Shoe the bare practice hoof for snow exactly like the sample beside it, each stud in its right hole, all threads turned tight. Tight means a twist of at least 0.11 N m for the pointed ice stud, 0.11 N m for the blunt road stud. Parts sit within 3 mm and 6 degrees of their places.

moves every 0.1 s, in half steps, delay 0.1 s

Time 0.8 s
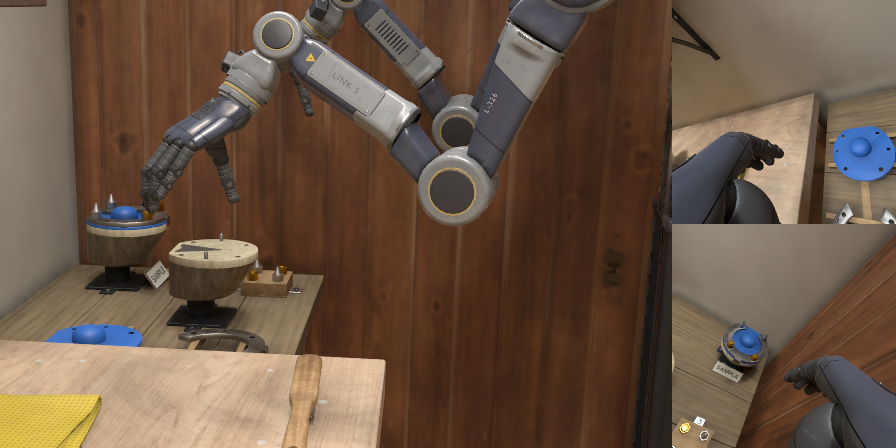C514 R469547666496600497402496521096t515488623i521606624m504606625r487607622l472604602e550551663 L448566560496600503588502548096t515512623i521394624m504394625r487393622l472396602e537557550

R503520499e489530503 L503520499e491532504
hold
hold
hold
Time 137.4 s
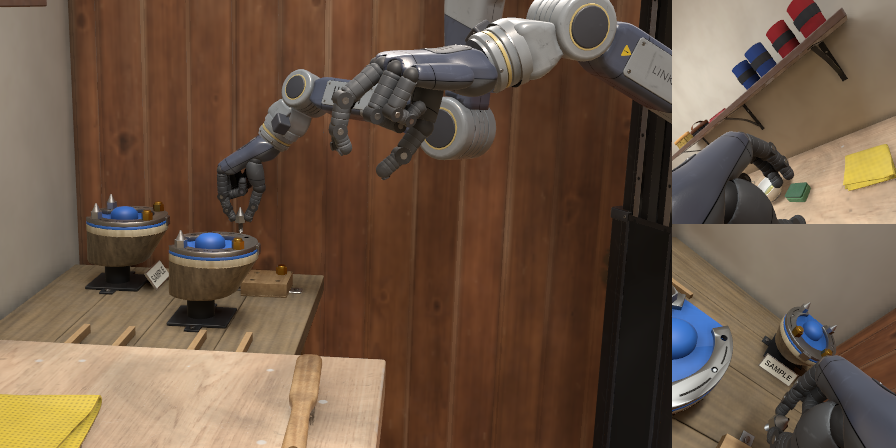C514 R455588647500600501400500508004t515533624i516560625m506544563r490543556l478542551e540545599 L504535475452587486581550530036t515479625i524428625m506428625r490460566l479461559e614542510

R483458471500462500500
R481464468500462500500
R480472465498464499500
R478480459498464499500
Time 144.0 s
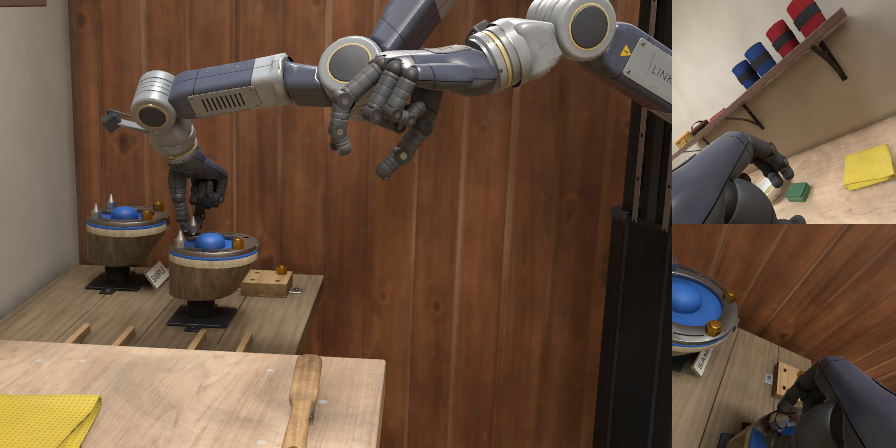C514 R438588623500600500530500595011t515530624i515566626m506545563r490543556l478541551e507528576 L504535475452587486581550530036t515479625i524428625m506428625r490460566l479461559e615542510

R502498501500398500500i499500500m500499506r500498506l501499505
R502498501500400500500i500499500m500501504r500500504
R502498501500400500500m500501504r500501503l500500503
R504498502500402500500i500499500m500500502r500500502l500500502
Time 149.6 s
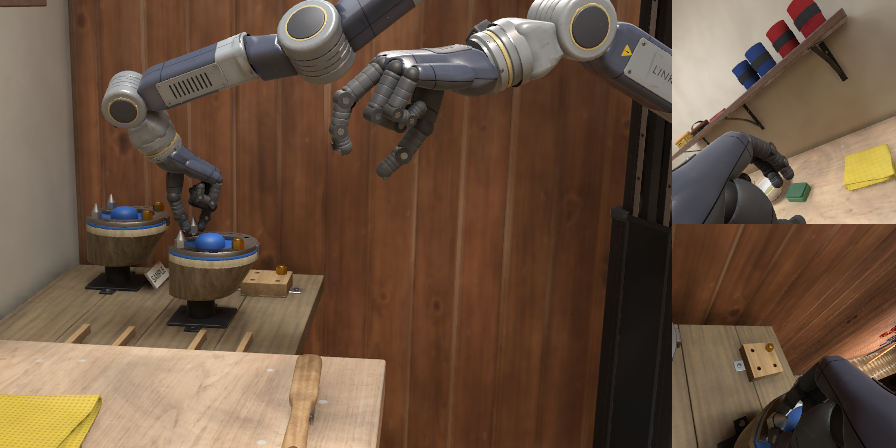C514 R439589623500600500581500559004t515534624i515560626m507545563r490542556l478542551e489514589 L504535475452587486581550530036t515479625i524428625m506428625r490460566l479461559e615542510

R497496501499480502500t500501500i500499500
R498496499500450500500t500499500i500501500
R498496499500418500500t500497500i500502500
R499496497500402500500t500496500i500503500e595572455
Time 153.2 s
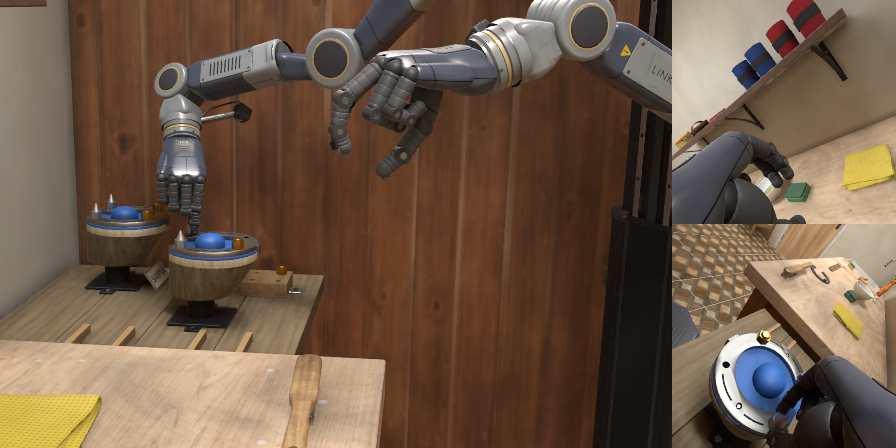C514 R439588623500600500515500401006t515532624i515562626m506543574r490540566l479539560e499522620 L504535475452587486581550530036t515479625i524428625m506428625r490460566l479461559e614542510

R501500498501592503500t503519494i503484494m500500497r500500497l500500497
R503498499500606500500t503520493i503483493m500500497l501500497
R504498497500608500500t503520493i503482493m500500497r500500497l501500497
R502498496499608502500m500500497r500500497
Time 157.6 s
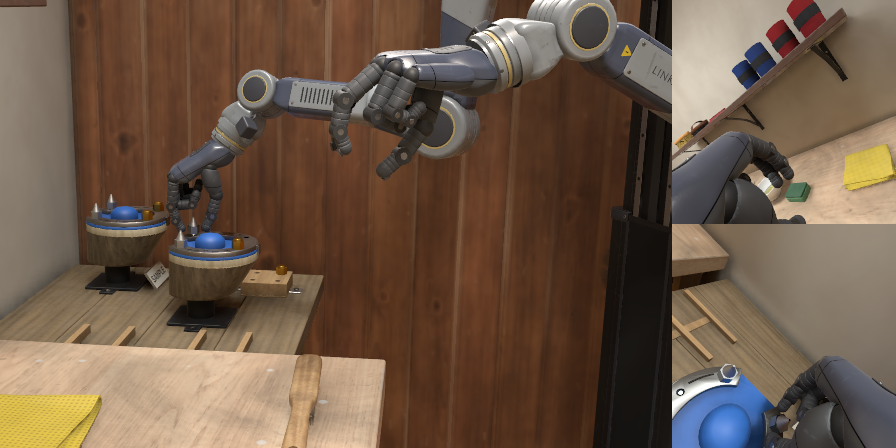C514 R439588622500600501402500481012t515527624i515566626m507543572r490541565l479539558e534544599 L504535475452587486581550530036t515479625i524428625m506428625r490460566l479461559e614542510

R503498504500398500500m500501502
R503498504500398500500
R504498502500398500500
R504496502500400500500
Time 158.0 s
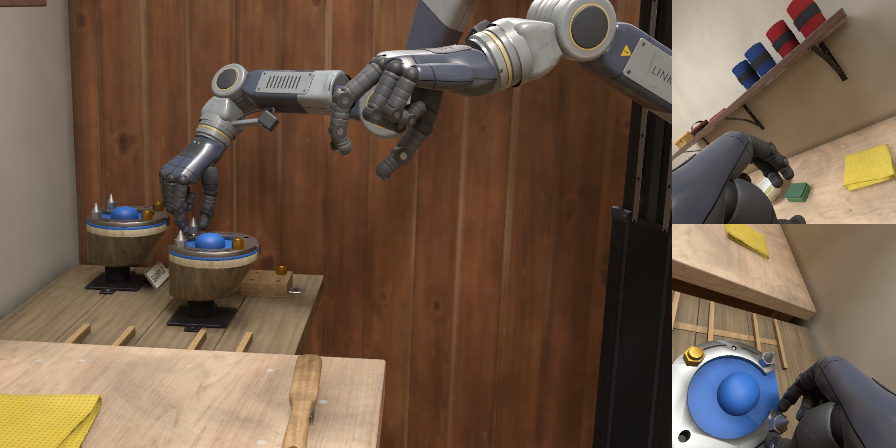C514 R439589622500600501443500418012t515527624i515566626m507543574r490541566l479539559e516537608 L504535475452587486581550530036t515479625i524428625m506428625r490460566l479461559e614542510

R504496502500404500500
R502498501500408500500
R504498502500436500500
R504498500500474500500
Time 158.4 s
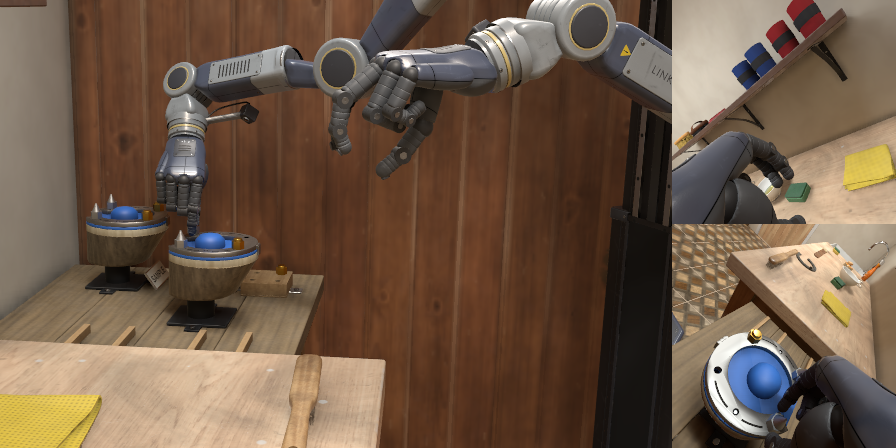C514 R438588623499600500514500401013t515527624i515566626m507544574r490541566l479539559e499523619 L504535475452587486581550530036t515479625i524428625m506428625r490460566l479461559e614542510

hold
hold
hold
hold
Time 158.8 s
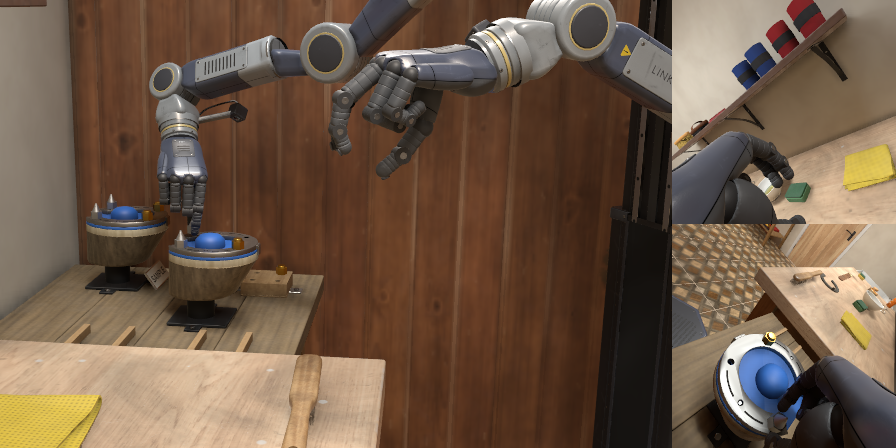C514 R439588623499600500526500403013t515527624i515566626m507544574r490541566l479539559e496519620 L504535475452587486581550530036t515479625i524428625m506428625r490460566l479461559e615542510

Rt500504501i500494500
R501498498500502500500
R501498498500504500500t499504500i500494500
R503498499500508500500t500506500i501494500
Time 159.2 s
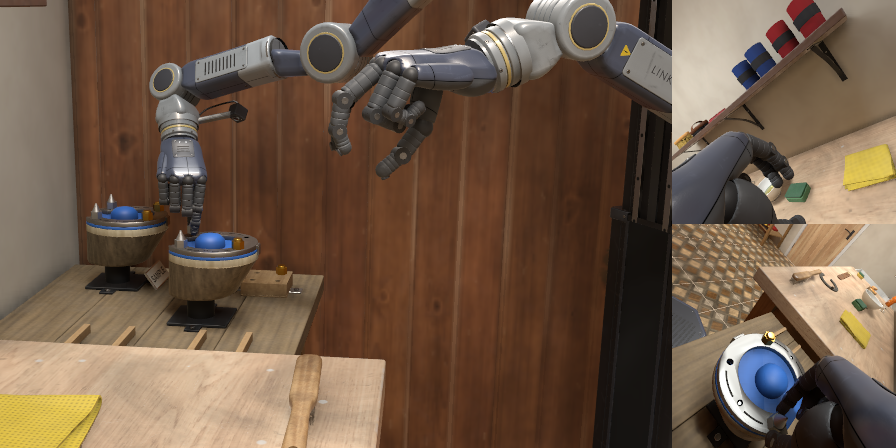C514 R438589623500600500524500403007t515530625i515562626m507544574r490541566l479539559e496519620 L504535475452587486581550530036t515479625i524428625m506428625r490460566l479461559e614542510

R504500500500518500500t500506500i500499500
R503500499500530500500t500505499i501494498
R502500496500560500500t501511496i502486495m500500497r500500498l500501498
R502500496500590500500t503518493i504479492r500500497l501500497
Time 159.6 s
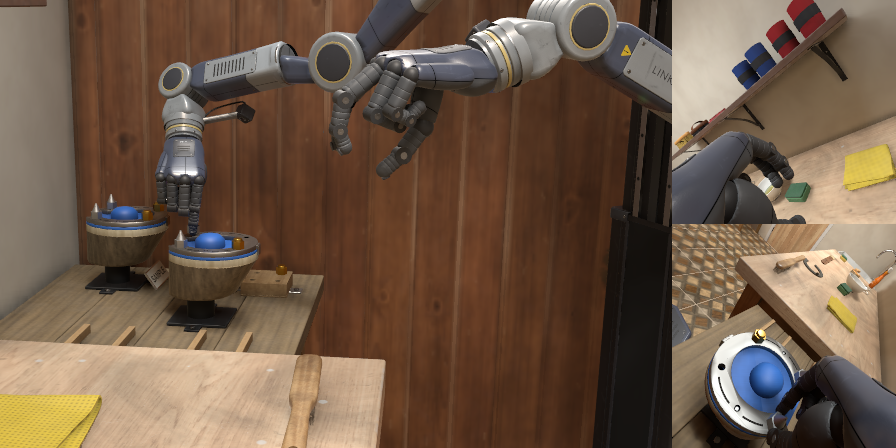C514 R438588623500600500505500400005t514532625i516561626m507544574r490541566l479539559e499523619 L504535475452587486581550530036t515479625i524428625m506428625r490460566l479461559e615542510

R504500497499604502500t503521492i503479492m500500497l501500497
R504500497499608502500i503479492m500500497r500500497l501500497
R504500497500608500500t504522492m500500497r500500497
R504500497500608500500t504521493m500500497l500500498
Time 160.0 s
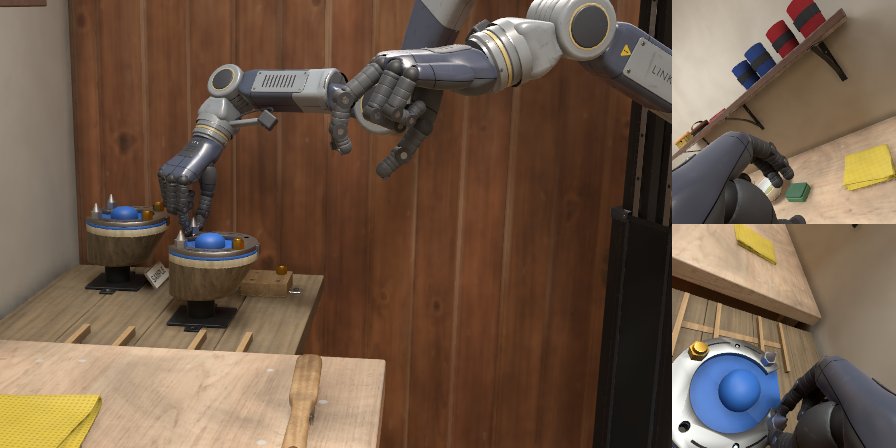C514 R438589623500600500432500426004t513533624i517558626m507544570r490541562l479539555e517538609 L504535475452587486581550530036t515479625i524428625m506428625r490460566l479461559e614542510

R505498496500604500500t506521493m500500497r500500497l500500498
R503498495500598500500e564516454
R503500495500592500500t509521492i500480491m500500497r500501497l500501498e543508455
R503500495502584501500e530504464
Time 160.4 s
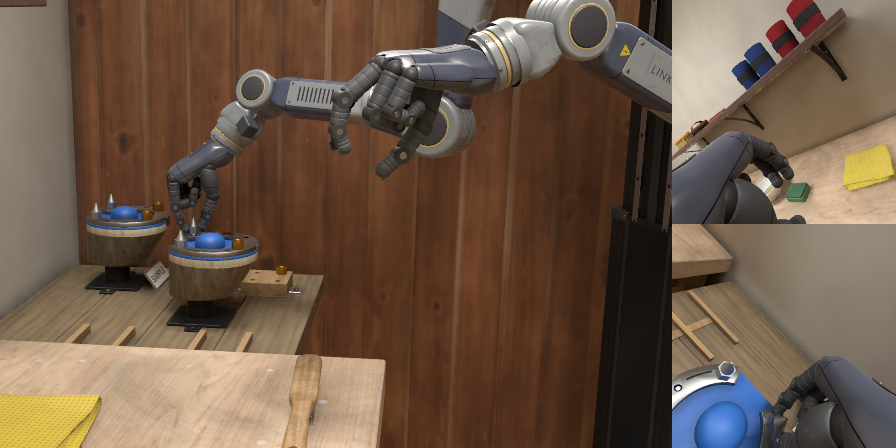C514 R438589623500600500400500495003t511533624i520558626m507544567r490540559l479539553e534544598 L504535475452587486581550530036t515479625i524428625m506428625r490460566l479461559e614542510

R503498495502580501500t510521492m500500497r500501498
R501498494500582500500
R499498493500584500500t511520493i499479491m500501498r499501499l500501499
R499498493500588500500
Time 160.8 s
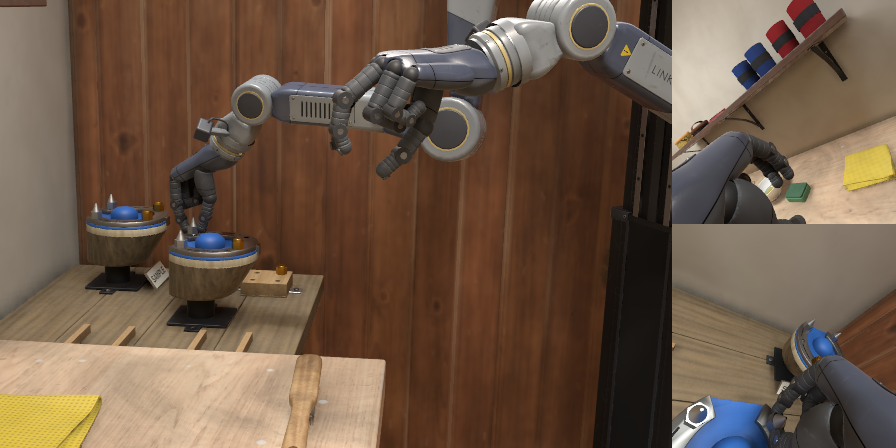C514 R439589624500600500417500555003t513534624i520558626m507544563r490542557l479540552e538544592 L504535475452587486581550530036t515479625i524428625m506428625r490460566l479461559e614542510

R499498493500596500500
R499498493501604498500
R497498492501608498500i503480492r500501499l500501500
R497498494500610500500
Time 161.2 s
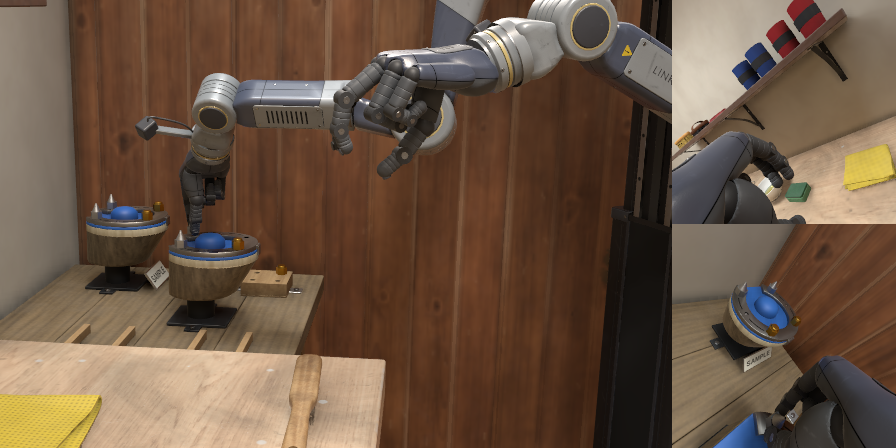C514 R439589623499600500477500597004t518533624i516559626m507545563r490542557l478541551e527540585 L504535475452587486581550530036t515479625i524428625m506428625r490460566l479461559e614542510

R496498495500610500500
R493498496500606500500
R495498497498596499500
R494498499498586499500
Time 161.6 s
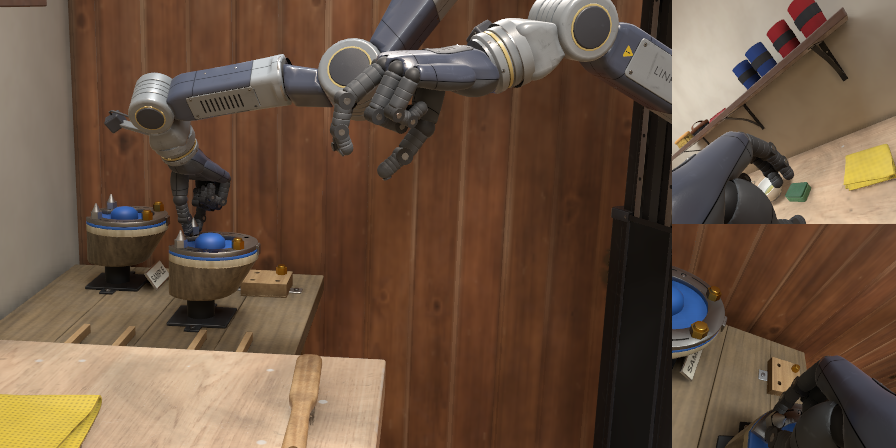C514 R439589623499600500556500583004t518533624i519559626m507545563r490543556l478542551e503527581 L504535474452587486581550530036t515479625i524428625m506428625r490460566l479461559e614542510

R495496502500556500500
R495496502499522502500
hold
hold
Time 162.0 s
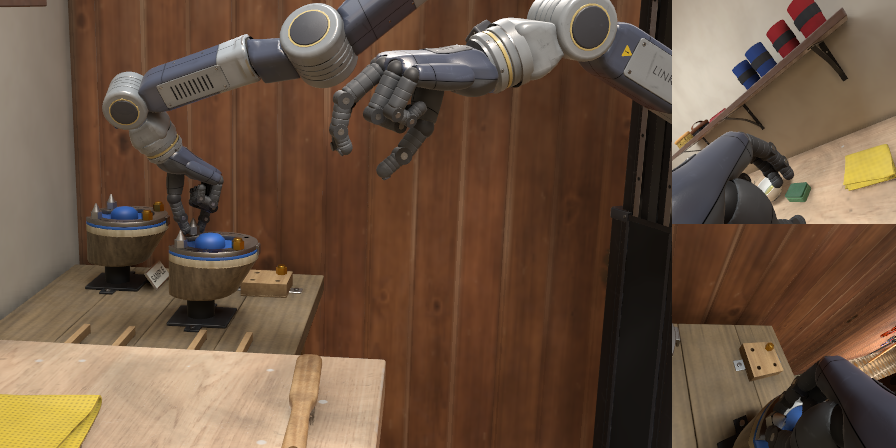C514 R439589622500600500581500559004t517534624i519560626m507545563r490543556l478542551e490515589 L504535475452587486581550530036t515479625i524428625m506428625r490460566l479461559e614542510

R496496503500492500500t503512496i500486495
R496496503500480500500t501502499i500498499
R496496500500450500500t500499500i500501500
R496496500500418500500t500498500i501502500e576562449
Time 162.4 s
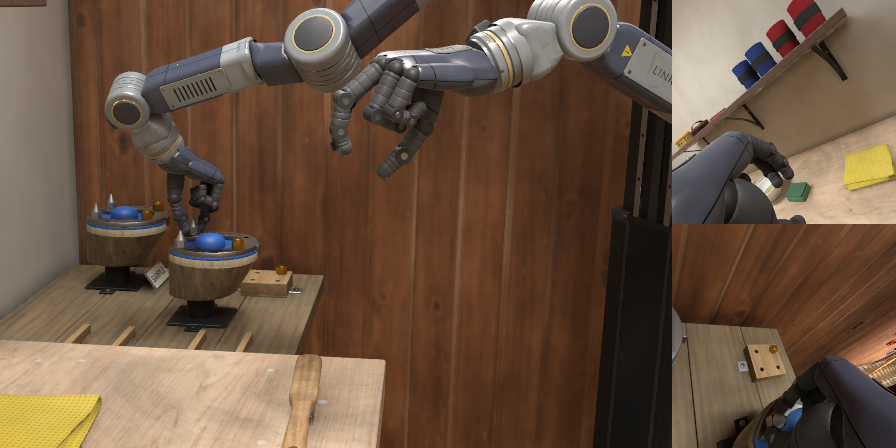C514 R439589623500600500574500567005t517533624i518561626m507545563r490543556l478542551e491517588 L504535475452587486581550530036t515479625i524428625m506428625r490460566l479461559e614542510

R501496498500402500500t500496500i501502500
R504496497500398500500t500494500i500505499m500499502r500499501l500499501
R501496498502398501500t499496500i499504499m500499506r500500503l500500503
R500498500500398500500t498498500i497503499m500498507r500499504l500499504
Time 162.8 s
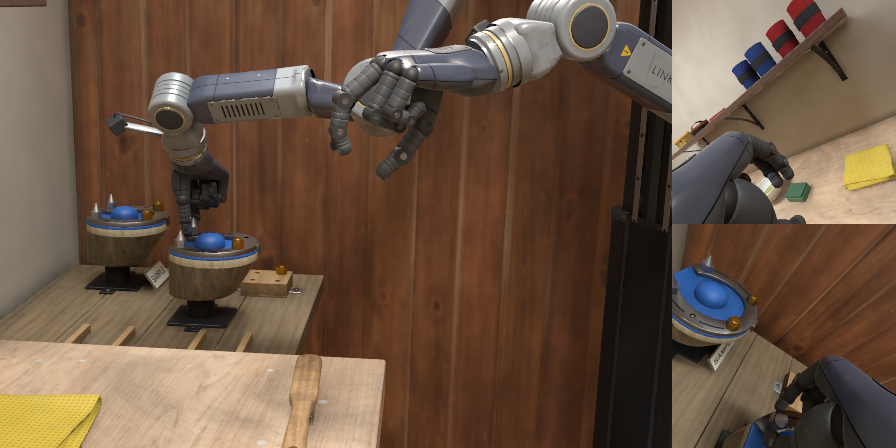C514 R438589622500600500509500600012t517528624i518566626m507544564r490542557l478542552e511532580 L504535475452587486581550530036t515479625i524428625m506428625r490460566l479461559e615542510

R502498501500398500500i497500500m500499507r500498507l501498506
R502498501500400500500i498499500m500500506
R502498501500402500500r500499504l500500502
R502498501499404502500r500500502l500500502
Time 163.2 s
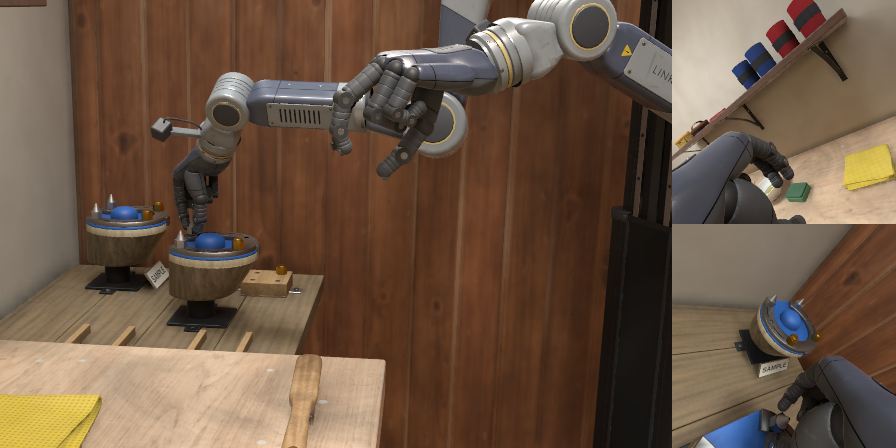C514 R438588622500600500437500577013t515527624i515567626m507543573r490540564l478540558e531542587 L504535475452587486581550530036t515479625i524428625m506428625r490460566l479461559e614542510

R502498501499406502500r500500502e532510543
R502500501500410500500l501499502e513506545
R504502502500412500500e493500539
R504500502498410499500e474496538
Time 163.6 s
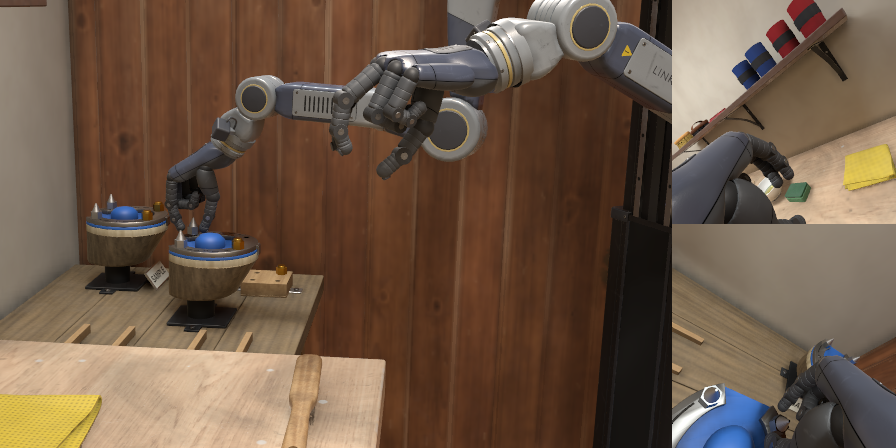C514 R438588622500600501402500517013t515527624i515567626m507543574r490540566l478539560e539545596 L504535475452587486581550530036t515479625i524428625m506428625r490460566l479461559e614542510

R503498504498406499500
R502500505500402500500
R501498503500400500500
R501498503498398499500
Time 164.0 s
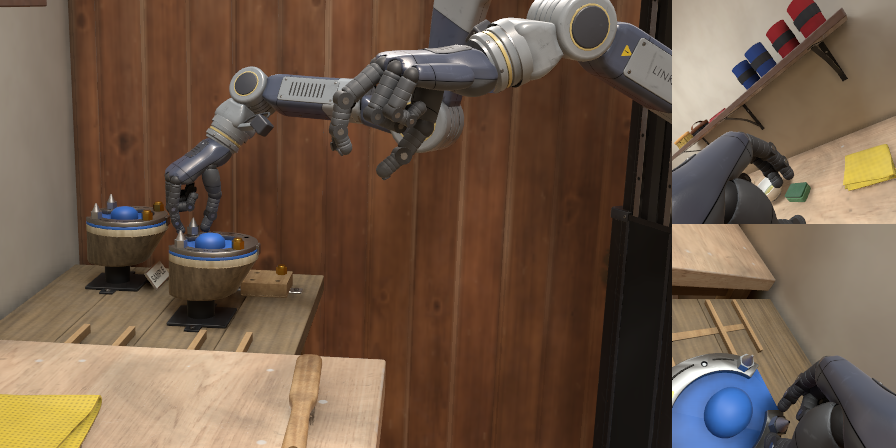C514 R439589622500600501415500448013t515527624i515567626m507543574r490540566l479539560e530543604 L504535475452587486581550530036t515479625i524428625m506428625r490460566l479461559e614542510

R503498504498398499500
R504496502500398500500
R504496502500400500500
R504496502500404500500
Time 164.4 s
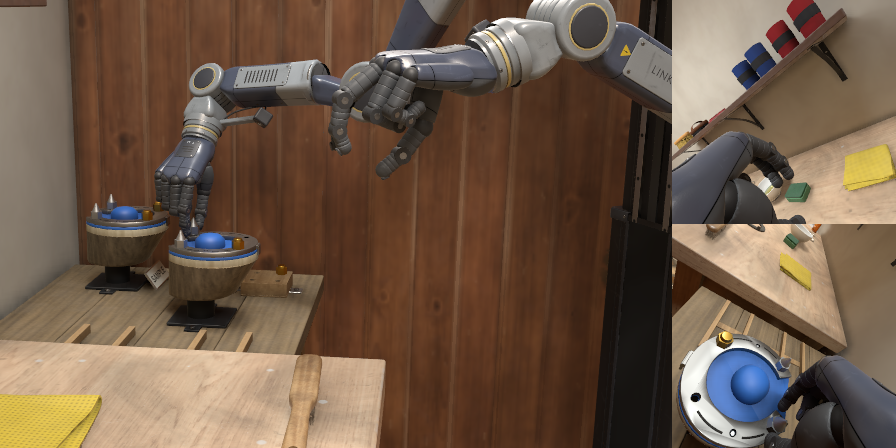C514 R438589622500600500477500403013t515527624i515567626m507543574r490540566l479539560e511533615 L504535475452587486581550530036t515479625i524428625m506428625r490460566l479461559e614542510

R504498502500416500500
R504498500500452500500
R505498498500486500500
hold
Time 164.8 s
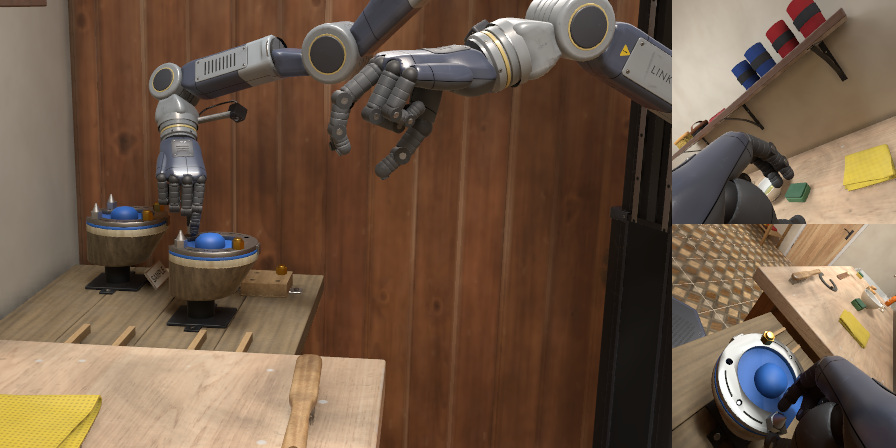C514 R438589623500600500525500403013t515527624i515567626m507543574r490540566l479539560e496519622 L504535475452587486581550530036t515479625i524428625m506428625r490460566l479461559e615542510

hold
R503498499
Ri500498500
R501498498502492501500t500504500i500494500
